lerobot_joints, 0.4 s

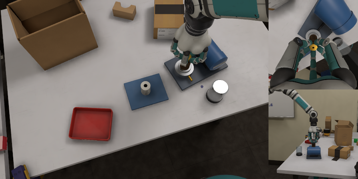R joints 0 58 76 0 46 -169, 700 0 119, 0 0 -100, -98 19 0, 22, tips 0 -19 147, 18 -6 147, 11 15 147, -11 16 147, -18 -5 146. Torso joints 746. Camera 386 280 791, 38 -10 -92, -39 -92 -6
{"j1.pos": 0.0, "j2.pos": 58.2, "j3.pos": 76.0, "j4.pos": -0.3, "j5.pos": 45.6, "j6.pos": -168.6, "grip.pos": 14, "thumb_x.pos": 0.0, "thumb_y.pos": -18.7, "thumb_z.pos": 146.5, "index_x.pos": 17.5, "index_y.pos": -6.5, "index_z.pos": 147.4, "middle_x.pos": 11.1, "middle_y.pos": 15.0, "middle_z.pos": 146.9, "ring_x.pos": -11.4, "ring_y.pos": 15.6, "ring_z.pos": 146.9, "little_x.pos": -17.5, "little_y.pos": -5.2, "little_z.pos": 146.3, "t1.pos": 745.7}

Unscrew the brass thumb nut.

{"j1.pos": 0.1, "j2.pos": 58.4, "j3.pos": 75.7, "j4.pos": 0.2, "j5.pos": 45.9, "j6.pos": -166.3, "grip.pos": 17, "thumb_x.pos": 0.0, "thumb_y.pos": -22.5, "thumb_z.pos": 146.5, "index_x.pos": 21.2, "index_y.pos": -7.0, "index_z.pos": 147.4, "middle_x.pos": 13.5, "middle_y.pos": 17.6, "middle_z.pos": 146.9, "ring_x.pos": -13.9, "ring_y.pos": 18.1, "ring_z.pos": 147.0, "little_x.pos": -21.4, "little_y.pos": -6.4, "little_z.pos": 146.4, "t1.pos": 745.7}
